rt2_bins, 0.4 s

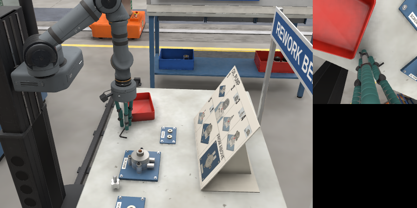R 368 -27 17, 0 0 -100, 98 -20 0, 22. Camera 599 -1120 794, -8 85 -52, 100 9 -1

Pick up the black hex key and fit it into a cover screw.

0 128 128 123 128 128 128 211
